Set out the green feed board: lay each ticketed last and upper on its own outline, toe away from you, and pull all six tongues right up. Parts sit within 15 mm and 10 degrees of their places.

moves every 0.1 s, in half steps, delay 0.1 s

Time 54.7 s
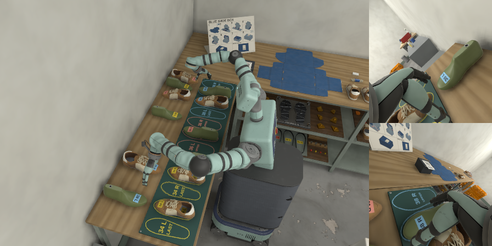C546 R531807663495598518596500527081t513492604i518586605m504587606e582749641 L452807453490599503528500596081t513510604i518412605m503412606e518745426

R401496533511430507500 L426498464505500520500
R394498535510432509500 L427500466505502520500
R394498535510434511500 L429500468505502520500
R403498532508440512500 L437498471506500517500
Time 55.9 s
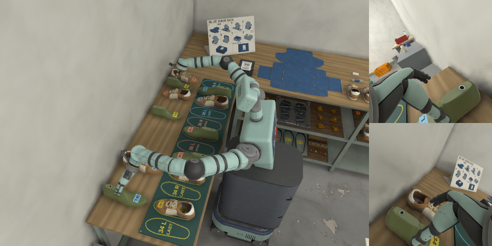C546 R489807677469594513537499593081t513492604i518586605m504587606e569756637 L422807440467594510528500596081t513510604i518412605m503412606e512754428

hold
L503496501
R503498501 L503496503
hold
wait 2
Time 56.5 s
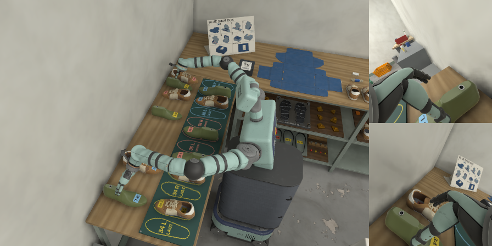C546 R489808677469594513537499593081t513492604i518586605m504587606e569757637 L422807441467594510528500596081t513510604i518412605m503412606e512754428

R497520499499498503500 L498520501
R494546500 L492546503
R492566501 L489568504499502498500
R494576500 L492578503
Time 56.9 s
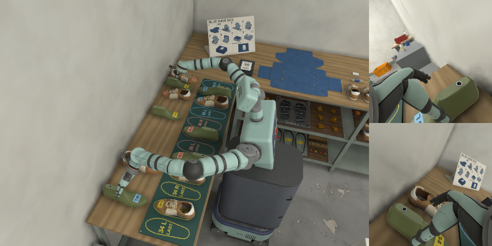C546 R488815677468594512536500593081t513492604i518586605m504587606e568759637 L421814441467594510528500596081t513510604i518412605m503412606e510757430

R497572499500498500500 L498572501
R504560499 L502558499
R506544498 L504544501
R504530499 L506530498
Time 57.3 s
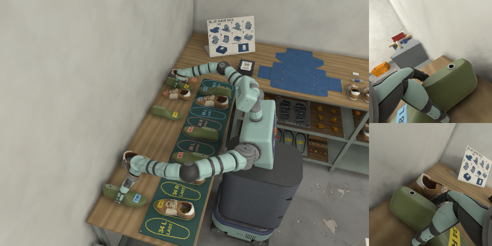C546 R487830677468594512535500594081t513492604i518586605m504587606e565767637 L419830441468594510529500596081t513510604i518412605m503412606e507765432

R502514499 L504514499
hold
hold
hold
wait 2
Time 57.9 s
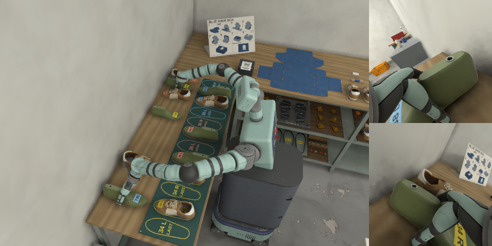C546 R487833677468594512535500594081t513492604i518586605m504587606e564770637 L420833441468594510529500596081t513510604i518412605m503412606e507767432

hold
L502494499
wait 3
R504498499t500507501i500495500m500495500 L504498501t500491501i500507501m500504500
Rt500513501i500489500m500489500 Lt500485501i500513501m500510500
Rt500513500i500489500m500489500 L502498499t500486500i500513500m500511499
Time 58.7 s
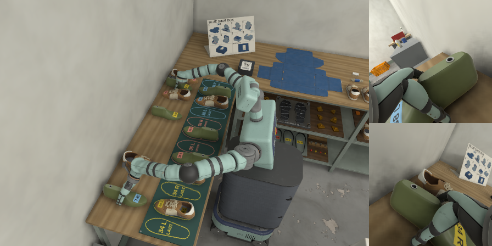C546 R487834677468594512535500594079t513493604i518585606m504585606e564770637 L420833441468594510529500596081t513508604i518414605m503413606e507767432

Rt500510500i500489500m500489500 Lt500490500i500510500m500511500
Rt500509500i500501500m500496500 Lt500499500i500499500m500499500
Rt500508500i500495500 Lt501483500i499509501m500503500
Rt501524497i499484499m500493499 Lt502467496i499520499m500508499
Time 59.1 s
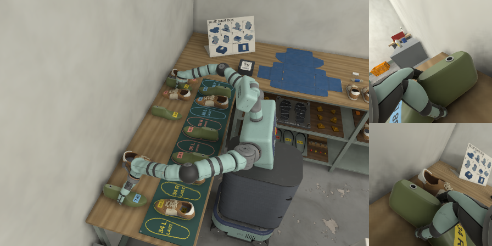C546 R487834677468594512535500594057t513506605i518575606m504575606e564770637 L420833441468594510529500596065t513499604i518422605m503421606e507767432

Rt502537491i499473496m500487497 L504496499t503457491i499528497m500514499
R502490499t503538491m500486498 L504488499
R502478499t503540488i499471494m500483497 L504476499t503458490i499530496m501516498
R504446499 L504448499
R509414495500502500500 L508420499501498502500
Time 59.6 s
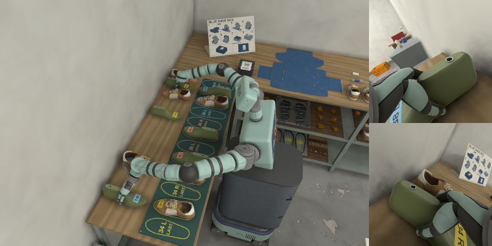C546 R487832677468594512535500594053t513508605i518573605m503574605e564769637 L419832441468594509529500596061t512496605i517423606m503422605e507766432

R518390479500510500500 L520400497501492502500
R527390457500518500500 L535398496500484500500
R540422427500530500500t503539489i500473495m501485497 L559420494500470500500
R553460403500542500500t503537490i500474495 L583448490500454500500
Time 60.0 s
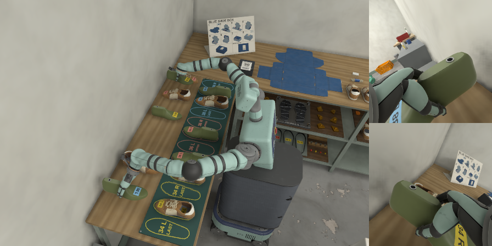C546 R490812673469594514542500591053t513507605i517572605m503574605e568757637 L423814441467594508523500597061t512496605i517424606m503422605e511756429

R559482390500546500500t503535491i500476496m501486498 L596474490500446500500
R560492388499548498500t503534492m500487498 L603488491499442498500
R562496387499548498500t503533493i499478497 L607494490499440498500
R563498389499548498500 L605494491499440498500
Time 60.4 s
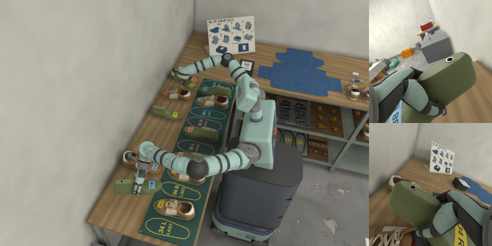C546 R502807650474594524569500572053t512507605i518572605m503574605e568749633 L443807438466594495485500599060t512496605i517424606m503422605e516749425

R560498388497550499500 L599494493499436498500
R558496387497550499500 L590496496500434500500
R548496383499554498500e460498465 L573496502500434500500
R536498379499558498500t503534492i500477497m501487498e452498455 L557496505501434497500
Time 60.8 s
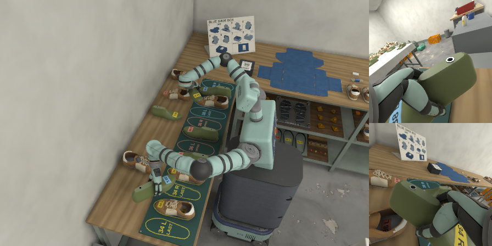C546 R515807626484594531590501543053t512507605i517572605m503574605e564745629 L463807436471594480442499581060t512496605i517424606m503422605e519746422

R518498375497562499500t503535491i500476496e444506448 L543496508501434497500
R504498373497566499500e442520448 L536496511499436498500
R498498374497568499500t503538490i499475495m501486497 L532494512499436498500
R494500375499568498500 L532494512500434500500
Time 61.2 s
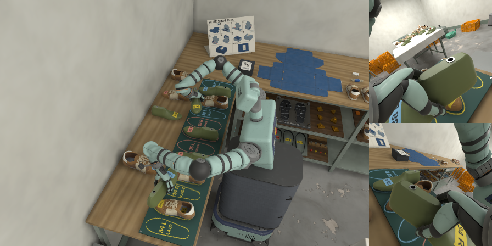C546 R519807599500594535600501498053t512507605i518572605m503574605e554746619 L473807437485594470410499544060t512496605i517424606m503422605e518747423

R492498376498566501500t504538490i499475496 L532492512500434500500e495514498
R495498377498566501500t504537491m500486498 L532494512500436500500e498512494
R495498377498568501500t504536491i500476496m500487498 L532494512500436500500
R495498377498568501500 L532492512500436500500
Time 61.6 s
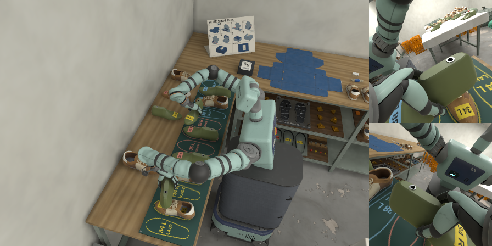C546 R517807572516594531587501451053t512507605i517572605m503573605e544760613 L480808439501594466400500497060t512496605i517424606m503422605e518750422

R495498377497568499500t503535492i500477497 L531494510499436498500
R495498377496568499500 L530496508499436498500
R495498377496570501500 L530494508500434500500
R497496378498570501500 L533494510500436500500
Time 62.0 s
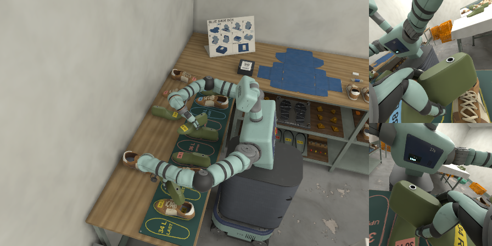C546 R515807545529594519553501415053t513507605i518572605m503574605e538776606 L487808442517594470413500450060t512496605i517424606m503422605e522756414

R497496378497568499500t503536491i499476496 L533494510500436500500
R496496381496566499500 L531494510500438500500
R498494391496562501500e491548450 L529492509502446499500
R499494405496554501500e494542451 L524492507502456499500
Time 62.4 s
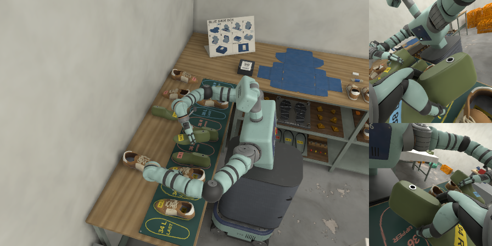C546 R513807518534594503505502400053t513507605i518572605m503574605e535786597 L493808444529594481446500416060t512496605i517424606m503422605e532759404

R498496429496542499500 L517494507500466500500
R500496451497528499500 L513494506501476502500
R502496476498514501500 L510492503501488502500
L505492502
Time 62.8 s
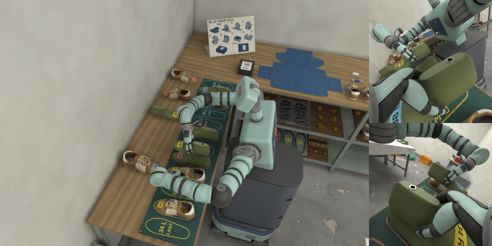C546 R512807501534594492474501404053t513507605i518572605m503574605e534792588 L497808445532594490470500404060t512496605i517424606m503422605e540758400

R504494501
hold
hold
hold
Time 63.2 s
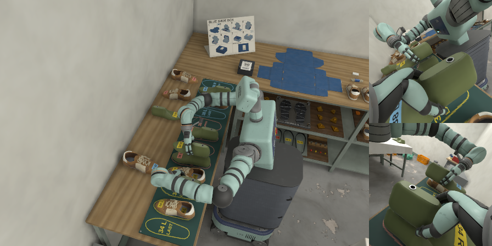C546 R512807500533594491472500404053t513507605i518572605m503574605e534792588 L497808445532594491472500404060t512496605i517424606m503422605e540758399

L505494502
R505494502
hold
hold
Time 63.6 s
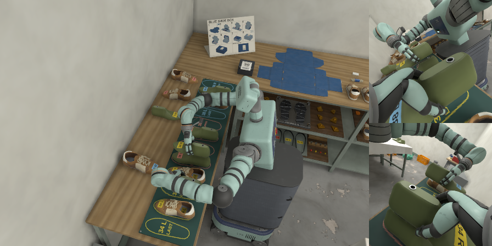C546 R512807500533594491472500404053t513507605i518572605m503574605e534792588 L497808445532594491472500404060t512496605i517424606m503422605e540758399

Lt505458489i500529496m500515498
hold
L505492502 B500503500
Rt504536491i499476496 Lt504459490 B500513500
Lt504460491i499528497 B500527500
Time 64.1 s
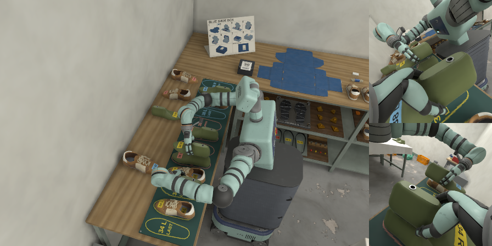C546 R512807500533594490472500404053t513507605i518572605m503574605e534792588 L497808445532594490472500404060t513496605i518424606m503422605e540758399

Lt503462492i499527497m500514499 B500539499
Lt503464493i500524498m500513499 B500549499
Lt503467494i500522498m500512499 B499556500
Lt503465494i500524498 B499560500
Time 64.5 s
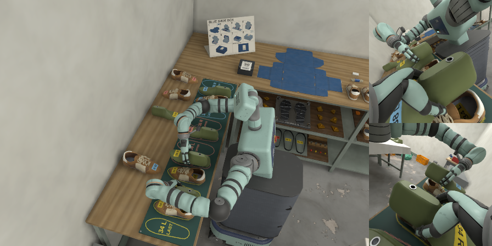C546 R508807485533594490472500404053t513507605i518572605m503573605e530792572 L493808430532594490472500404061t513496605i518423606m502422605e536758384

Lt503464493i499525498 B500559499
Lm500513499 B500555499
Lt503462492i500526497 B500548499
Lt503461491i500527497m501514498 B500537500
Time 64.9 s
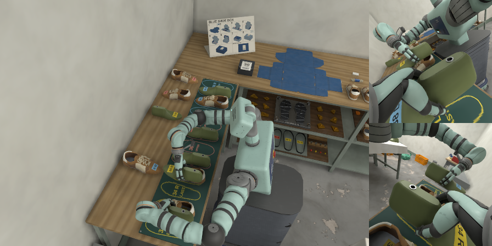C546 R500808457533594491471501404053t513507605i518572605m503573605e523792548 L484808402533594491471501404061t513496605i517423606m502422605e528758359

L505490507t503460490i500528496 B500524500
Lt503460491i499527497 B499511500
hold
Lt503462492i499526497
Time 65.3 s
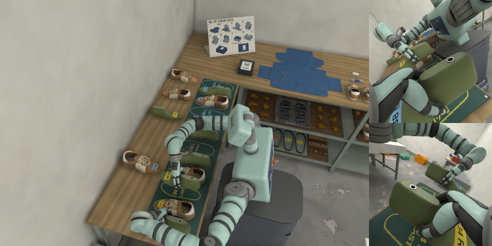C546 R497807448533594491471500404053t513507605i518572605m503573605e520792538 L482808393533594491471500404061t513496605i518424605m503422605e525758348

hold
hold
Lt503463493i500525498m500512499
hold
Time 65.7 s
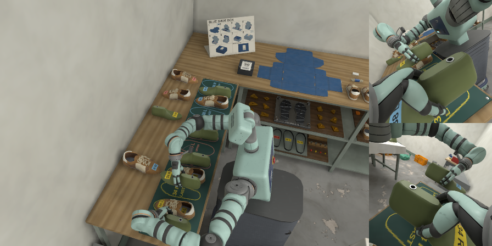C546 R498807449533594490471500404053t513507605i518572605m503573605e520792537 L482808394532594491471500404061t513496605i517424605m503422605e525758348

hold
hold
Lt503462492i499526497m500513499
hold
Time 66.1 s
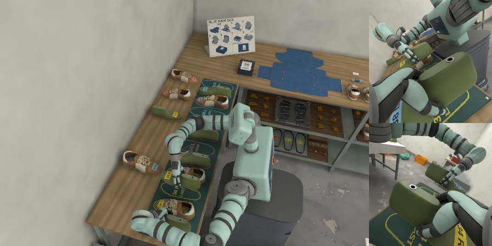C546 R498807449533594490471500404053t513507605i518572605m503573605e520792537 L482808394532594491471500404061t513496605i518424606m503422605e525758348

Re498478507
Re495450517
Re497438520
Re499436515
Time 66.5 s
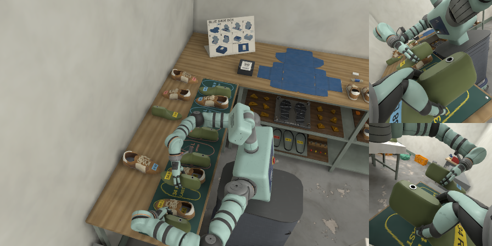C546 R498807449533594491472500404053t513507605i518572605m503573605e519787539 L482808394532594491471500404061t513496605i517424605m502422605e525758348

Re501444508
hold
hold
hold
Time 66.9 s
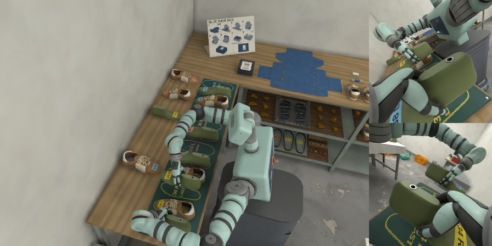C546 R498807449533594490471500404053t513507605i518572605m503573605e519776542 L482808394532594491471500404061t513496605i517424605m502422605e525758348

R503516503
R505540502
R505558502
R505568502
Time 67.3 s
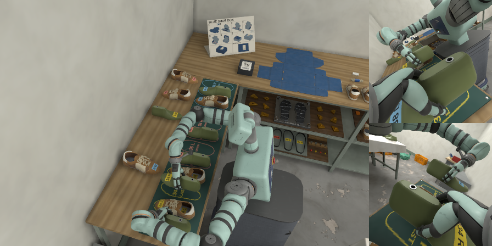C546 R498814449533594490471500404053t513507605i518572605m503573605e519779542 L482808394532594491471500404061t513496605i517424605m502422605e525758348

R506564504
R506552504
R505538502
R505524502
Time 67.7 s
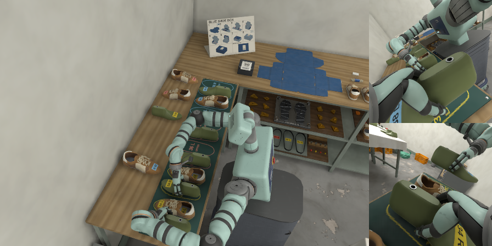C546 R498828449533594490471500404053t513507605i518572605m503573605e520788543 L482808394532594491471500404061t513496605i517424605m502422605e525758348

R503510501
R503498501
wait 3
R503494501500498500500t502536491i499476496m501487498
R503498501t501519498i499488499m501493499 L504492505
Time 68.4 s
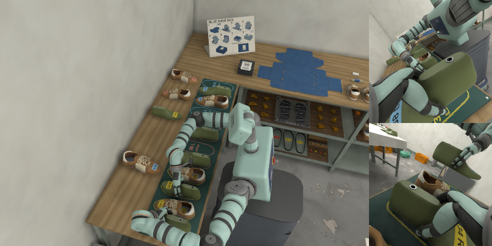C546 R498831449533594490471500404053t513507605i518572605m503573605e521790543 L482808394532594491471500404061t513496605i517424605m502422605e525758348

Rt501500500i501500500m500499500 L506492511
R505486502t500499500i500501500m500501500 L508492516
R505468502t500499500i500502500m500502500 L509492520t502462492m501514499
R501442504499500503500t500499500i500502500m500502500 L510492524
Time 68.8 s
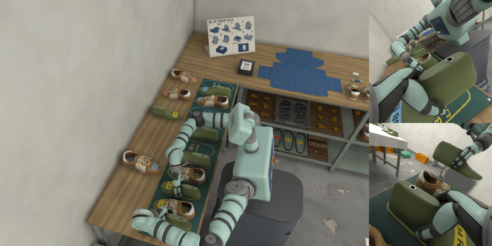C546 R498831449533594491472500404057t513505605i518573605m503575605e520790542 L483808396532594490471500404061t513496605i517424605m502422605e525758348

R496418508t500495500i500504500m500504500 L510492528
R483408519502500506500t500491499i500509500m500509500 L511494532
R463418534505500513500t500488499i500513499m500513500 L512494534
R443440548505502521500t500488499 L512492534
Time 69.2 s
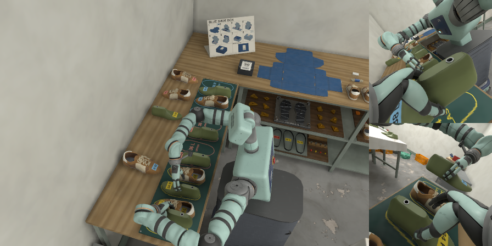C546 R497818451532594491472500404062t513502605i518576605m503578605e520780543 L484808401532594490471500404061t512496605i517424605m503422606e524758349

R431468558507502525500i500506499 L513492536500498500500
R424486563507500527500 L513492536
R423496565507500527500 L511492532
R423498563509502526500 L511492530
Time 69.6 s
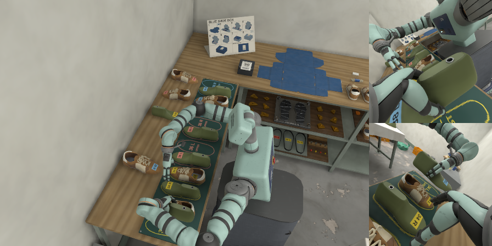C546 R480807463514599495472499404081t513489603i518589604m503589605e521773547 L486808409533594490472500404061t511496605i518424605m503422606e522758350

R423496563509502526500 L510492528
R424496563508502529500t500501500 L510492524t504461491i500527497m501514498
R425498564508502529500 L509492520500500500500
R427498564509502526500 L509492518
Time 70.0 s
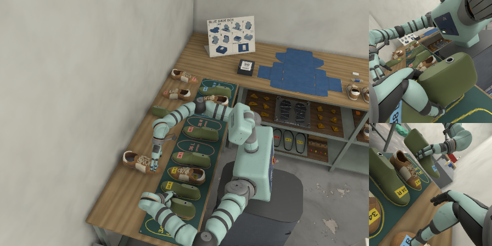C546 R464807476497600501471500404081t513489603i518589604m503589605e522771550 L488808414533594491472500404061t511496605i518424606m503422606e520758351

R431496558509500525500 L506494517
R443496548505500521500 L505494515
R459498535504502518500 L507494513t505462492
R478498521504502511500 L505492509
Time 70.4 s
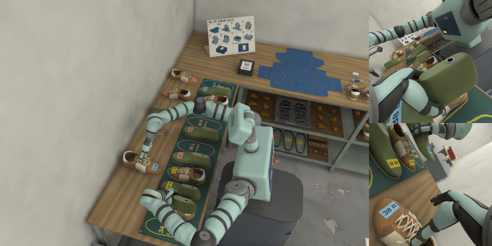C546 R447807489478597507471500404081t513490603i518589604m503589605e522771549 L489808418533594490472500404061t511496605i519424606m504422606e519759352

R493496509
hold
hold
R501520502
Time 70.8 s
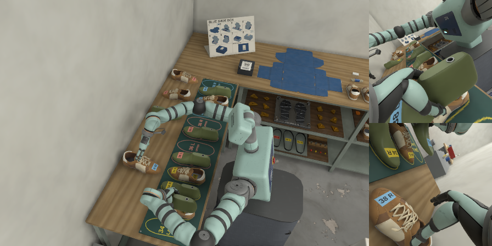C546 R442808493472596509470500405081t513490603i518589604m503589605e522772549 L489807419533594490472500404061t512496605i519424606m504422605e519759352

R495544504
R493564505
R497574503
R501570502
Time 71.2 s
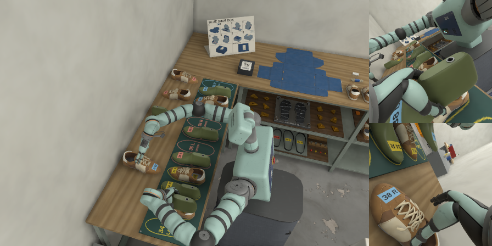C546 R440817493472596509470500405081t513490603i518589604m503589605e521777548 L489807419533594490472500404061t513496605i519424606m504422605e519759352

R503558503
R505542502
R504528501
R504512501 Lt505462492i498526497
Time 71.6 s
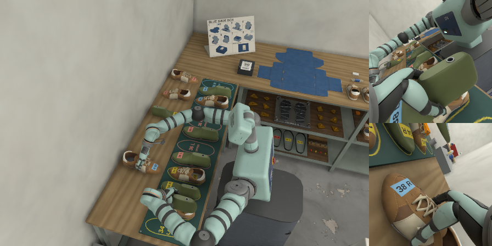C546 R440831493472596509470500405081t513490603i518589604m503589605e521785547 L489807419533594491472500404061t513496605i519424606m504422605e519759352

R504504501t500501501
hold
Rt501502501
hold
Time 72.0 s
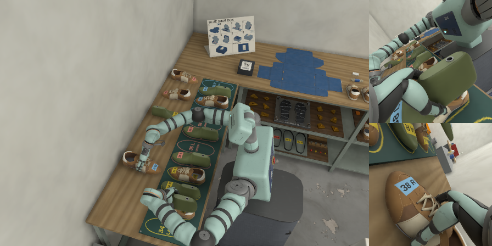C546 R440833493472596509470500405081t512488603i518589604m503589605e521786547 L489807419533594491472500404061t514496605i517424605m503422605e519759352

Rt501502500
hold
hold
Rt500499500
hold
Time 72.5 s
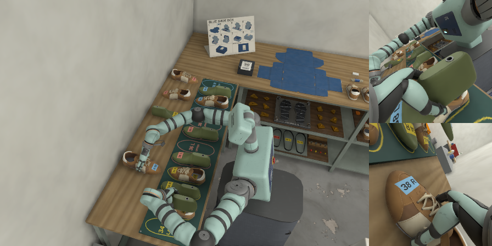C546 R440833493472596509470500405081t513491603i518589604m503589605e521786547 L489807419533594491472500404061t514496605i517424605m503422605e519759352

Lt502462492i500526497m500513499
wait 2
Rt500511502i500494501m500495500 L505494507
R505496502t500516502i500489501m500489500 L506494511
Rt500507502i500497501m500488500 L507492514
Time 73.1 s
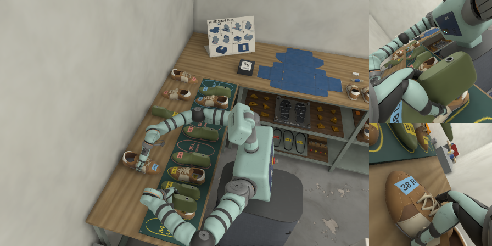C546 R440833493472596509470500405081t513491603i518588605m503588605e521786547 L489807420533594491472500404061t513496605i518424605m503422605e518759352

Rt500502501i500502500m500488500 L508492516
Rt500506501i500498501m500501500 L509494520
Rt500512502i500493502m500502500 L510494522
Rt500514502m500502500 L510494524
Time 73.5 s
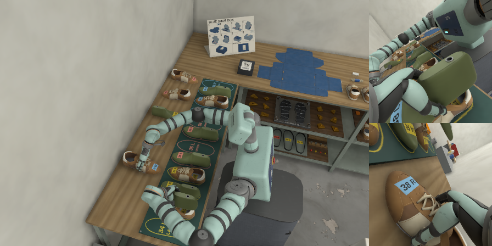C546 R440833493472596509470500405078t513492604i518586605m503581606e521786547 L491807423533594490472500404061t513496605i518424605m503422605e517759353

R504494501t500511501m500498500 L510494528
R504484501 L510492528
R504468501t501509501i499494501 L510492528
R507436502500498500500 L512494530t501462492
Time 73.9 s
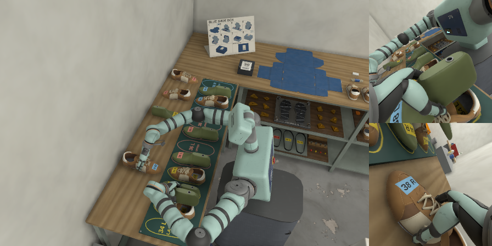C546 R440832493472596509470500405074t512497604i518585606m503582605e521785547 L492807428533594490472500404061t513496605i518424605m503422605e515759355

R514406504500494500500 L512494530e481498517
R539396508500480500500t500508501i500495501m500497500 L512494530e481498517
R568404512500464500500 L512492530e481500517
R598440519500446500500 L512492530
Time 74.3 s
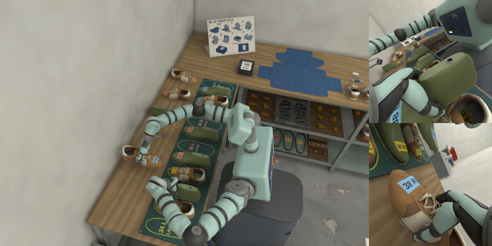C546 R442817494472596508474500404071t513499605i518583606m503581605e522776551 L494808434533594490472500404061t512496605i518424605m503422606e511759357

R619476524500432500500 L511494530
R626494526499426498500 L511494530
R626498526499424498500 L511494530
R616498529501422497500 L510494528t505462492m501514498
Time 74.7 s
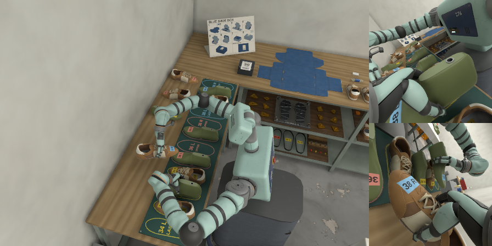C546 R467807498470595494523501403069t513500605i518582606m503580605e530773566 L496808441533594490472500404061t511496605i518424605m503422606e508759360

R603498534501420497500 L510494528
R582498541501420497500 L512494530
R565500545501420497500 L512494530
R553498547501420496500t500506500i500495500m500498500 L510494528
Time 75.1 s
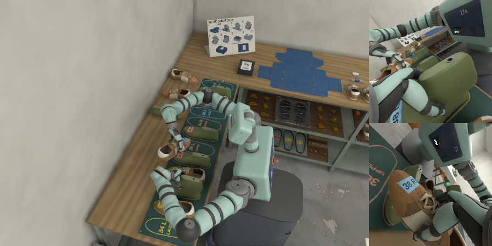C546 R487807504477595481568502427068t513500605i518582606m503580605e535771573 L498808446533594490472500404061t512496605i518424605m503422605e505760364

R547498549501420496500 L510494528
R545498550499420498500m500498500 L511494526
R544498548500422500500t500507500i500495500m500497500 L510494524
R544496548502422499500m500496500 L510492524
